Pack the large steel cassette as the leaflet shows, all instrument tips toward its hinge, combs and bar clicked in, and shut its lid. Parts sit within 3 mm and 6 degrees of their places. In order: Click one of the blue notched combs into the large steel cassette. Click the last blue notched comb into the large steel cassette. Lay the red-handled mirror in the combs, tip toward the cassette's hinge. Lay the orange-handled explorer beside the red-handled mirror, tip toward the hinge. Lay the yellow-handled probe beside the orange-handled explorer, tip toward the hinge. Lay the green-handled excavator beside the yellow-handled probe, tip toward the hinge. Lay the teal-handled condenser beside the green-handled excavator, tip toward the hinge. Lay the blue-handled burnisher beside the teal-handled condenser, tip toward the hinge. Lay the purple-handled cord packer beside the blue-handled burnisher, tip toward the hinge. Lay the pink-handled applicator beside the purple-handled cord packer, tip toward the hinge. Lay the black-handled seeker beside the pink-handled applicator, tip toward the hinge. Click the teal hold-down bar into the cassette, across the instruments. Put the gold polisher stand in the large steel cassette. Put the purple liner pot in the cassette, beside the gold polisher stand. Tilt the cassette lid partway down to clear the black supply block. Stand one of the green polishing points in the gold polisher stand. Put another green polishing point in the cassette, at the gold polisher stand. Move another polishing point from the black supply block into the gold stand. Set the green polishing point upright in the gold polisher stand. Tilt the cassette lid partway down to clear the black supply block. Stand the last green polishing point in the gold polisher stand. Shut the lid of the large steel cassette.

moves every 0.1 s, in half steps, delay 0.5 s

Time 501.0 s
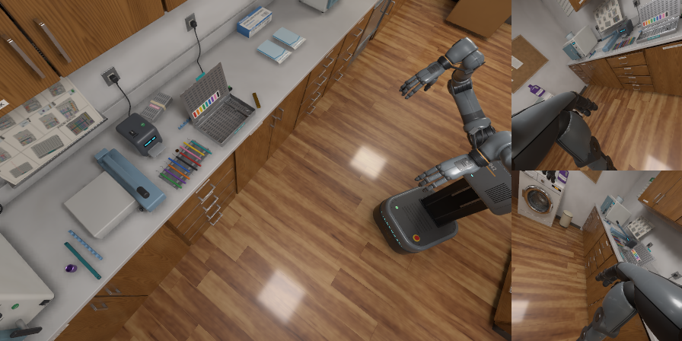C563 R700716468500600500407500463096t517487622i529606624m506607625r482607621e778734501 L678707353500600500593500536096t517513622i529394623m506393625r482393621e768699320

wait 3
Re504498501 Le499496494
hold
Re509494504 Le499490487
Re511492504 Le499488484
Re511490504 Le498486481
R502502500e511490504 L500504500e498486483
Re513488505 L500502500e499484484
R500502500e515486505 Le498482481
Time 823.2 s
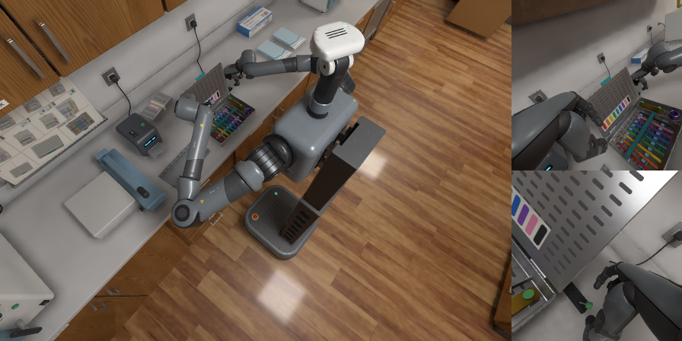C563 R476768524500600500408500540038t517511619i527587623m506544574r487540567e585704496 L450715428519596520549509413011t517473623i525435625m506456575r487460567e458699310

hold
R501494504485502501500t500509502i499494501
R503490507472502504500t500511502i499488501
R502488509468504505500t500511501i499485501
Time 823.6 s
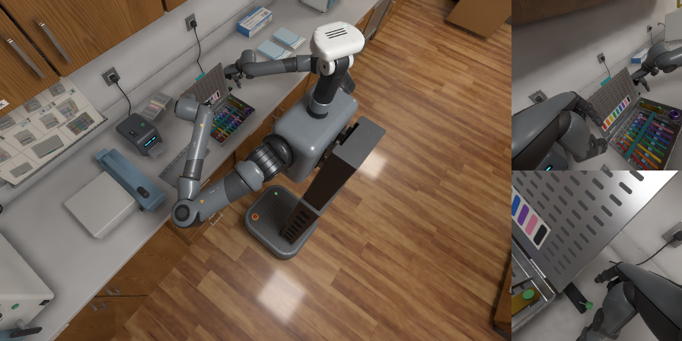C563 R476768524500600500408500540068t517489622i529602625m506544574r487540567e585704496 L450715428519596520549509413011t517473623i525435625m506456575r487460567e458699310

R501490506468504505500t500511500i499488500
R501492504468504505500t500511500i499488500
R501494504466504505500t500512500i499488500
R503496505466504505500t500513500i499488500
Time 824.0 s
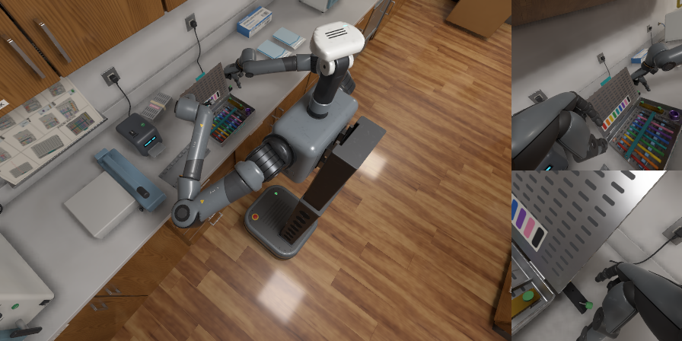C563 R476767524499600493409502540064t517492623i529601625m506544574r487540567e585703496 L450715428519596520549509413011t517473623i525435625m506456575r487460567e458699310

R503498507468504505500t500511500i499488500
R503502507468504505500t500509500i499488500
R501504504468504505500t500507500i499489500
R502506502468504505500t500508500i500494500
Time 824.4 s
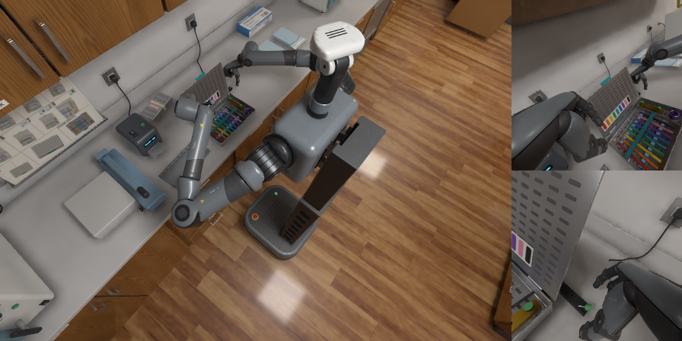C563 R476765525494595469409508542042t517506624i527584625m506544574r487540567e584701497 L450715428519596520549509413011t517473623i525435625m506456575r487460567e458699310

R502508502470504506500t500510500i500497500
R502510502481504504500t500502499i500495499m500500499r500500499
R500514500t500501500i500499500m500500501r500499500
R500514500t500500499i500499500
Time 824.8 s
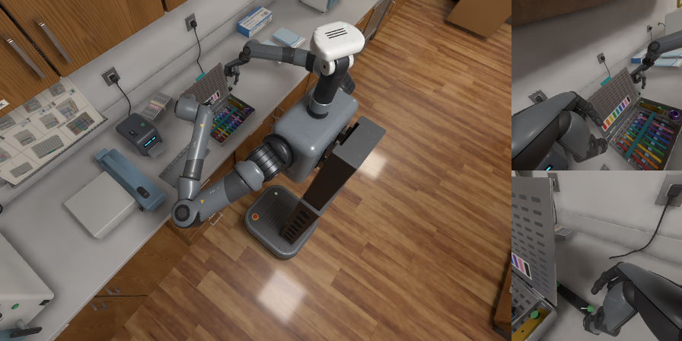C563 R476765525489584447410514542021t517518624i525569625m506544574r487540567e580702496 L450715428519596520549509413011t517473623i525435625m506456575r487460567e458699310

R500512500t500504499i500498499m500500499r500500499
R500508500t500502500i500501500m500500499r500501500
Ri500499499
Rt500501500i500499500m500500499r500500499
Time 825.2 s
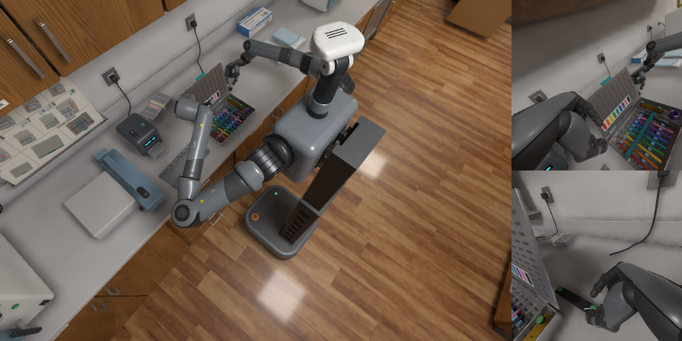C563 R476767525484573434411518541011t517526623i525562625m506544574r487540566e574705494 L450715428519596520549509413011t517473623i525435625m506456575r487460567e458699310

Rm500500498r500500497
Rm500500497
Rt500501501i500503501m500500502r500500502
Rt500498501i501505501
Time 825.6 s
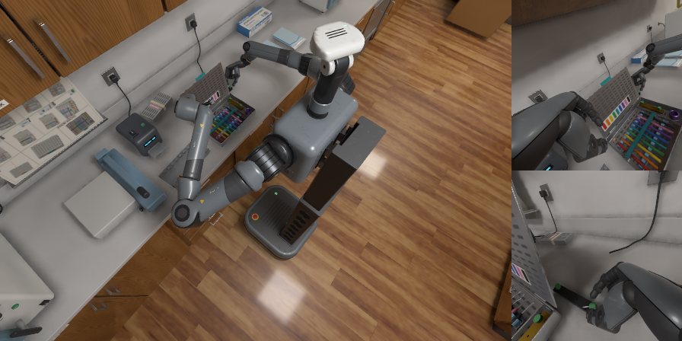C563 R476769525484573434411518541009t517528623i525562624m506544574r487540566e573706493 L450715428519596520549509413011t517473623i525435625m506456575r487460567e458699310

R502502500500498500500
R502504500
R500506500
R500510500
R502508500
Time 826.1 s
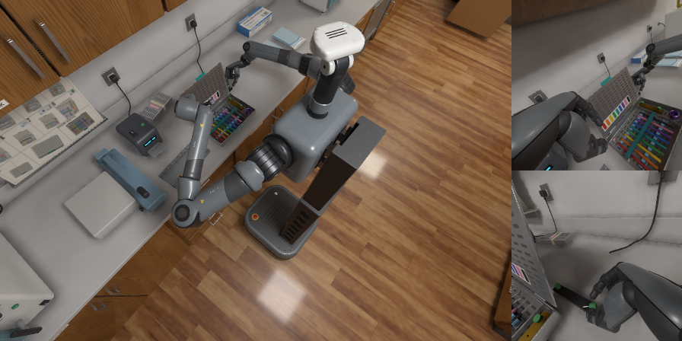C563 R476769525484573434411518541007t517529623i525561624m506544572r487540564e573706493 L450715428519596520549509413011t517473623i525435625m506456575r487460567e458699310

R502504500
R500502500
R500502500t500504500i500496500
Rt500507500i500494500
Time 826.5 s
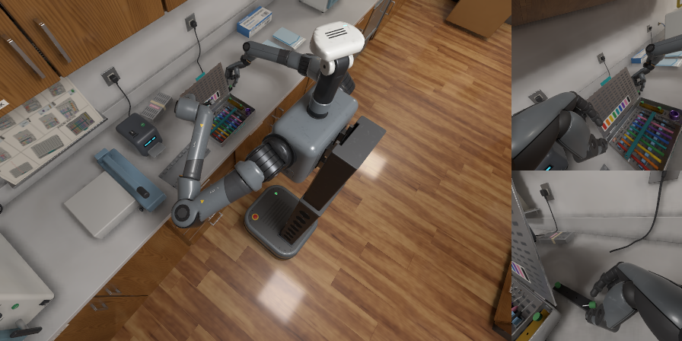C563 R477770525485573434410518540011t517527624i525566625m506544575r487540567e572706493 L450715428519596520549509413011t517473623i525435625m506456575r487460567e458699310

Ri500494500
Rt500506500i499493500
Rt500505500i499493500
Rt500505500
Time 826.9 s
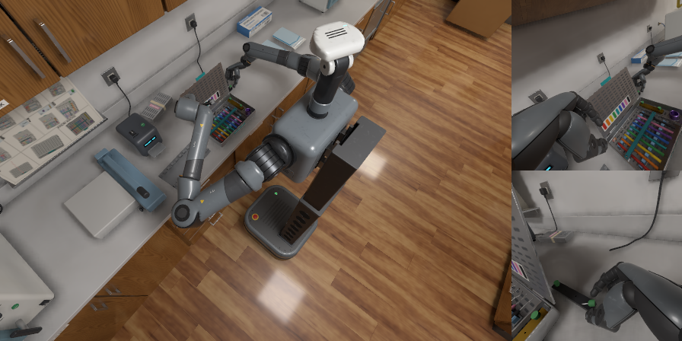C563 R477771525485573434410518540011t517527624i525566625m506544575r487540567e571706493 L450715428519596520549509413011t517473623i525435625m506456575r487460567e458699310

Rt501504499i500495498m500500499r500500499
Rt501504498m500500497r500500498
Rr500500497
Rm500500497r500500497
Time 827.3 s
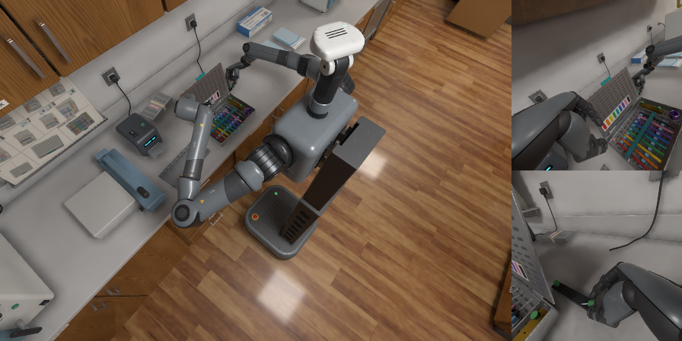C563 R477771525485573434410518540001t517534624i525559626m506544575r487540567e571706493 L450715428519596520549509413011t517473623i525435625m506456575r487460567e458699310

hold
hold
Rt501502499i500498499
Rt500500501i500499500m500500501r500500501
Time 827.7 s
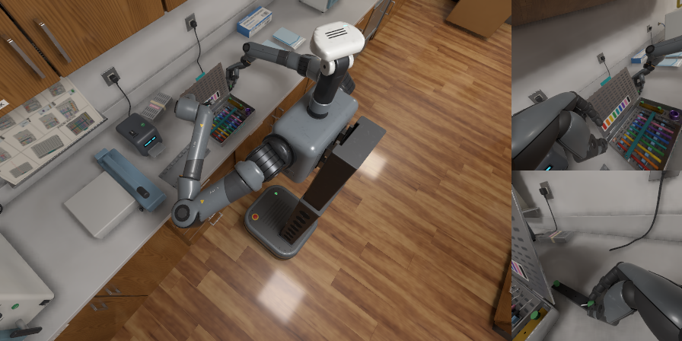C563 R477771525485573434410518540000t516534624i524557625m506544574r487540566e571706493 L450715428519596520549509413011t517473623i525435625m506456575r487460567e458699310

Rt500499500i500501500
Rt500498500i500502500
Ri500503500
Rt500497500i500503500
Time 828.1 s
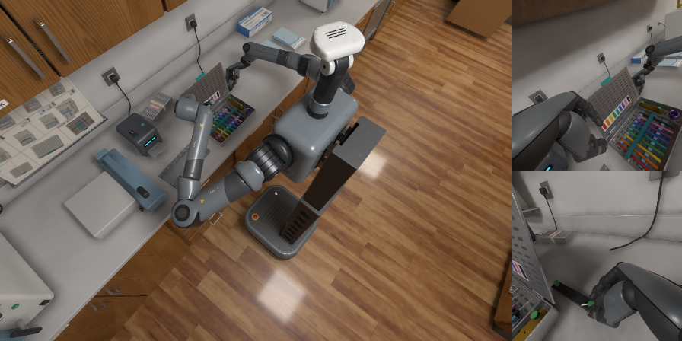C563 R477771525485573434410518540000t516534624i524557625m506544571r487540563e571707493 L450715428519596520549509413011t517473623i525435625m506456575r487460567e458699310

Rt500496500i500506500m500500501r500500501
Rt500498500i500504500m500500502r500500502
Rm500500502
Rm500500502r500500502
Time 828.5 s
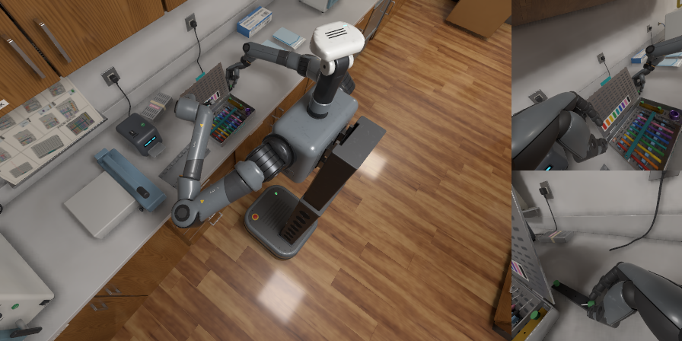C563 R477771525485573434410518540002t516532624i524558625m506544572r487540564e571706493 L450715428519596520549509413011t517473623i525435625m506456575r487460567e458699310

hold
R498502500t501500500
hold
R498502500
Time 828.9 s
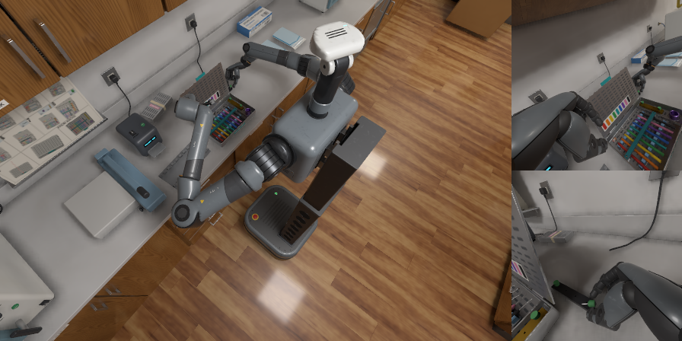C563 R477771525485573434410518540008t516529624i525563625m506544573r487540565e571706493 L450715428519596520549509413011t517473623i525435625m506456575r487460567e458699310

hold
Rt500506500i500494500
hold
Rt500506500i500493500
Rt500505500i500493500
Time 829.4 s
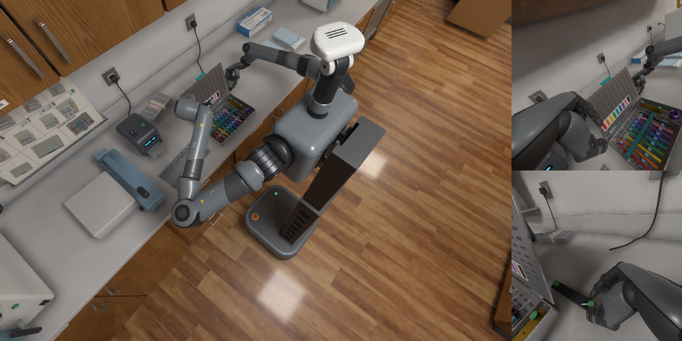C563 R476772525485573434410518540008t517529624i525564625m506544575r487540567e571707493 L450715428519596520549509413011t517473623i525435625m506456575r487460567e458699310

Rt500503499i500496499
Rt501504499i500496498m500500498r500500498
Rt501504498m500500497r500500497
hold
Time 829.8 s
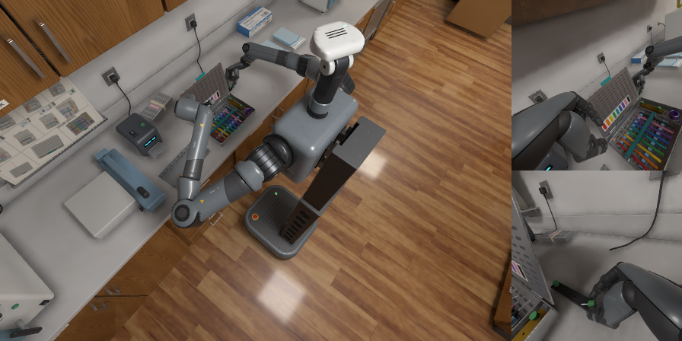C563 R476772525485573434410518540002t517533624i525560625m506544575r487540567e570707492 L450715428519596520549509413011t517473623i525435625m506456575r487460567e458699310

Rm500500497r500500498
hold
hold
R500496500
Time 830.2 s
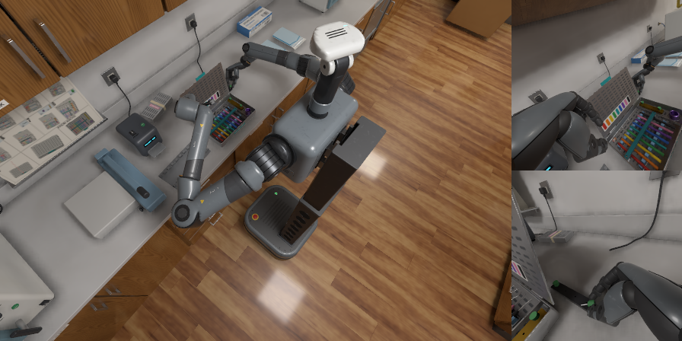C563 R476772525485573434410518540000t516534624i524557626m506544574r487540566e570707493 L450715428519596520549509413011t517473623i525435625m506456575r487460567e458699310

R500490500
R500484500
R502480500
R502486500
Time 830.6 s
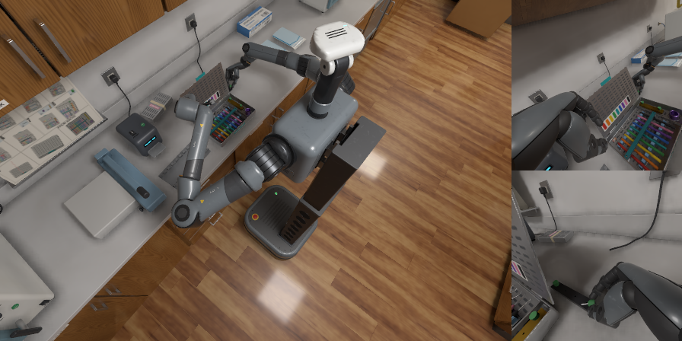C563 R476772525485573434410518540000t517534623i524558625m506544570r487541563e570707492 L450715428519596520549509413011t517473623i525435625m506456575r487460567e458699310

hold
hold
R505478495504500499500
R515458487511498498500e555480520
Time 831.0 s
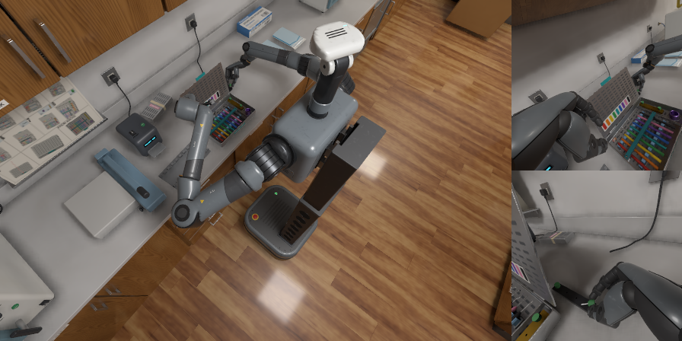C563 R476769525485573434410518540000t517534623i524557625m506544570r487540563e571706493 L450715428519596520549509413011t517473623i525435625m506456575r487460567e458699310

R526458475525498497500
R533468460538498496500
R532474448547498498500
R524480444553494499500
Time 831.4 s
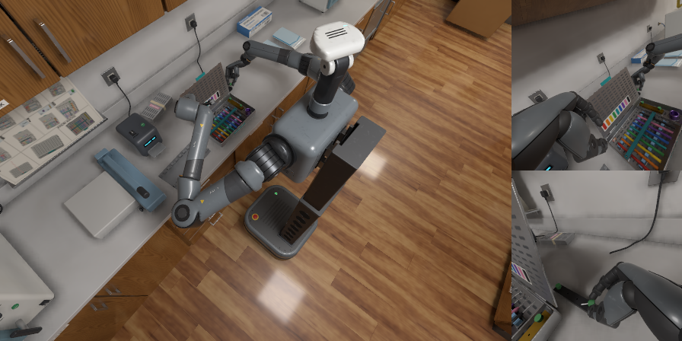C563 R476768525485573434410518541000t517534623i524558625m506544570r487540563e572706493 L450715428519596520549508413011t517473623i525435625m506456575r487460567e458699310

R516486444553490501500
R511490447553488503500
R511494451554488504500
R510496455554486506500
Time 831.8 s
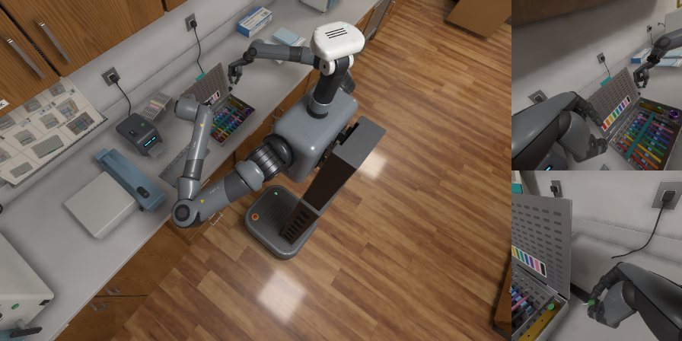C563 R482760520488587452410511543000t517534623i524557625m506544570r487540563e589700498 L450715428519596520549509413011t517473623i525435625m506456575r487460567e458699310

R507498459554484506500
R503500460554482506500
R500504463554482507500
R497510467554480507500
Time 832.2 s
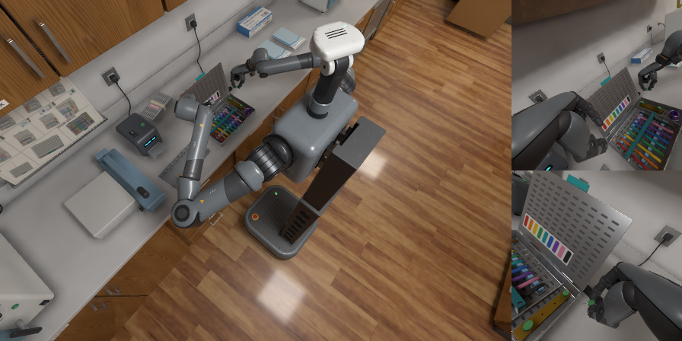C563 R486758509489599490408494538000t517534623i524557625m506544570r487541563e602697497 L450715428519596520549508413011t517473623i525435625m506456575r487460567e458699310

R495514468552480507500
R492518472550480507500
R487520475544480505500
R484524480536482504500
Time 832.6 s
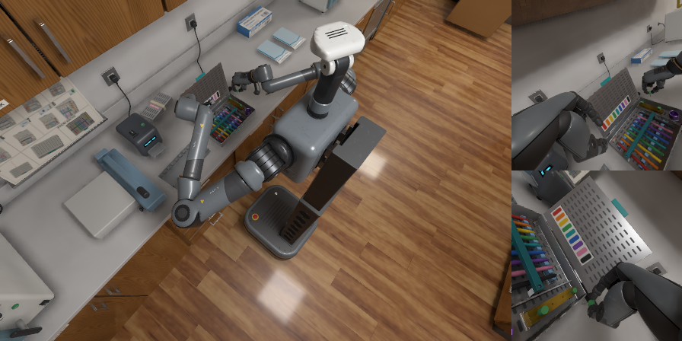C563 R487757501484595528405478521000t517534623i524557625m506544570r487541563e607704493 L450715428519596520549509413011t517473623i525435625m506456575r487460567e458699310

R485524486526488504500
R486522491514494501500
R491514496
hold
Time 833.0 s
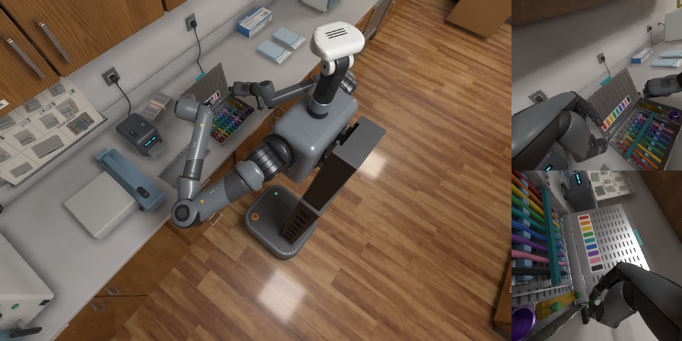C563 R486759496473577558405470496000t517534623i524557625m506544570r487541563e608713487 L450715428519596520549509413011t517473623i525435625m506456575r487460567e458699310

hold
hold
R502504500501500506500
R502508498500500510500e506510489
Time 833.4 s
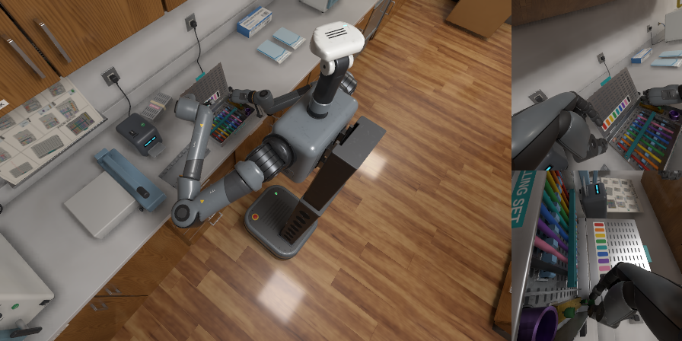C563 R482764493467567567406470484000t517534623i524557625m506544570r487540563e606719483 L450715428519596520549509413011t517473623i525435625m506456575r487460567e458699310

R502512498
R500508500
hold
hold
hold
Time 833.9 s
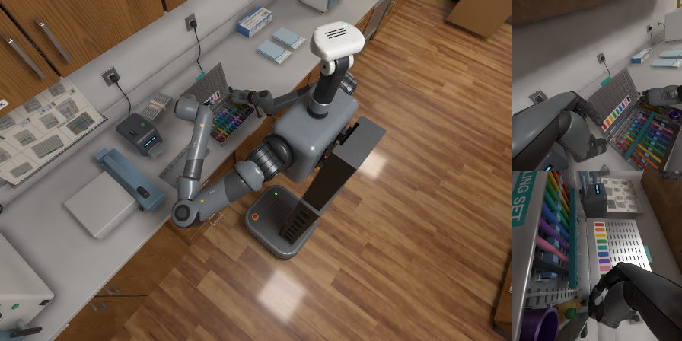C563 R482764493466566567407468484000t517534623i524557625m506544570r487540563e606720482 L450715428519596520549509413011t517473623i525435625m506456575r487460567e458699310

hold
R502502500
R502504500
R502504500
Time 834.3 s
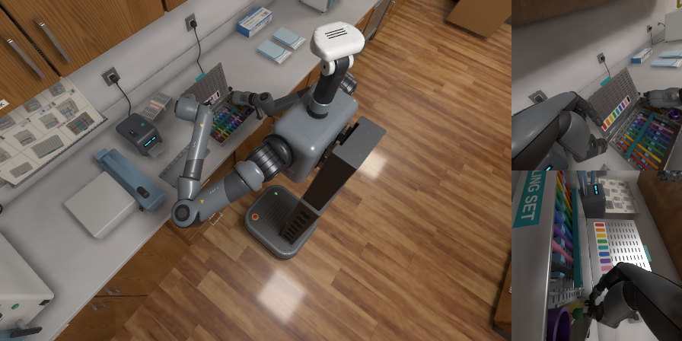C563 R482766493464565567407466484000t517534623i524557625m506544570r487540563e607721481 L450715428519596520549509413011t517473623i525435625m506456575r487460567e458699310

R500504500
R500504500
R500504500
R500506500
R500506500
R500508500
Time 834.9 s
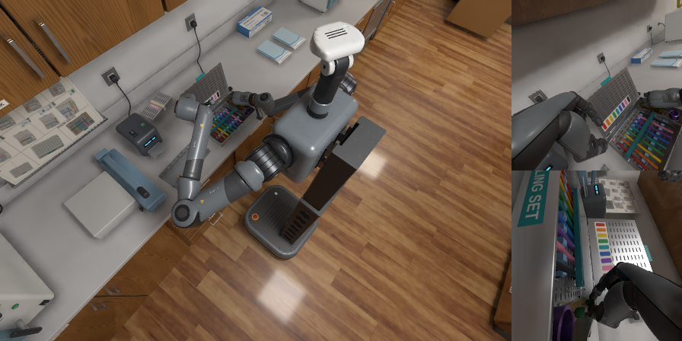C563 R482766493464565567407466484000t517534623i524557625m506544570r487540563e607722480 L450715428519596520549509413011t517473623i525435625m506456575r487460567e458699310

R500508500
R500508500
hold
R500500500
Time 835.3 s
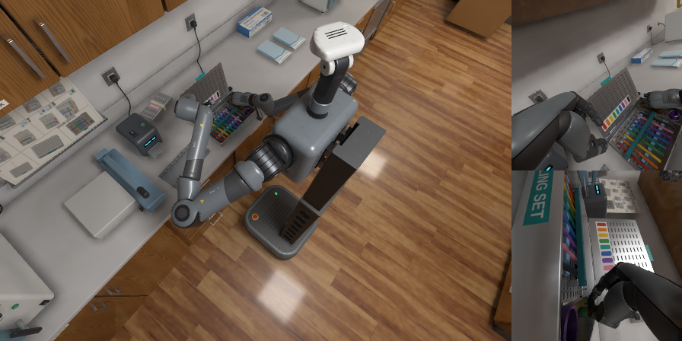C563 R482768493464565567407466484000t517534623i524557625m506544570r487540563e607722480 L450715428519596520549509413011t517473623i525435625m506456575r487460567e458699310

hold
hold
hold
hold
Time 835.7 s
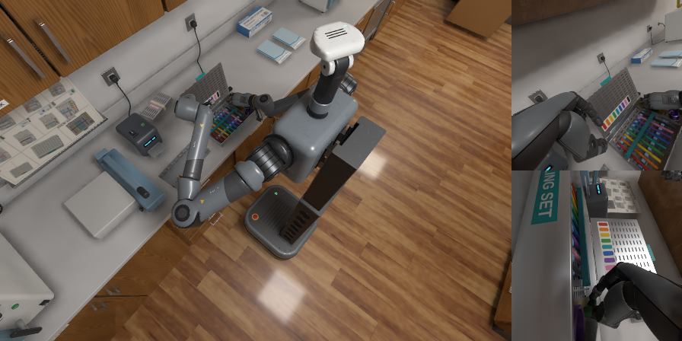C563 R482769493464565567407466484000t516534623i524557625m506544570r487541563e607723479 L450715428519596520549509413011t517473623i525435625m506456575r487460567e458699310

hold
Rt502502500r500500499
Rt501501500i500498500
R502500500t500499500i500501500r500500501
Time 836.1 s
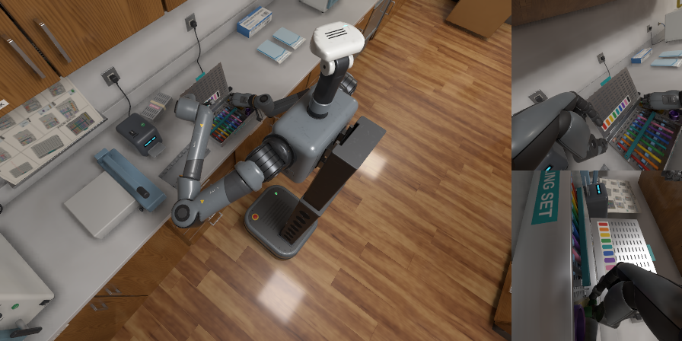C563 R482769493464565567407466484000t516535623i524558625m506544570r487540563e607723479 L450715428519596520549509413011t517473623i525435625m506456575r487460567e458699310

Rr500500501
Rt500498500i500502500
Rt500498500i500503500
Rt500497500i500503500
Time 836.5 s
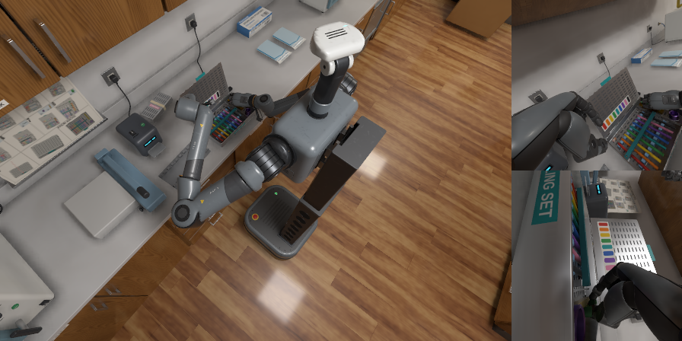C563 R482769493464565567407466484000t516534623i524558625m506544570r487541563e607723479 L450715428519596520549509413011t517473623i525435625m506456575r487460567e458699310

Rt500498500i500503500m500500502r500500501
Rm500500503r500500502
Rt501500500m500500504r500500503
hold
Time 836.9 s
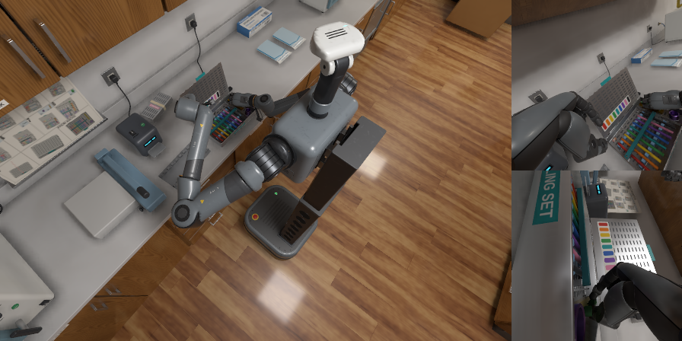C563 R483769493464565567407466484002t516533623i525559625m506544570r487540563e607723479 L450715428519596520549509413011t517473623i525435625m506456575r487460567e458699310

hold
R500494500m500500501
R500490500
R500484500
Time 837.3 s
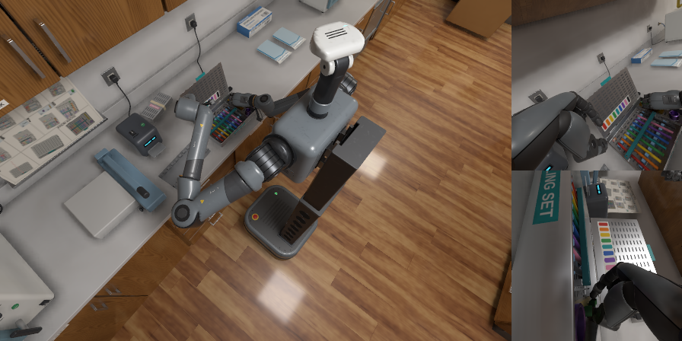C563 R483769493464565567407466484006t516530623i525562625m506544572r487540564e607723479 L450715428519596520549509413011t517473623i525435625m506456575r487460567e458699310

R500480500
R500478500
R500478500i500500499
R500484500
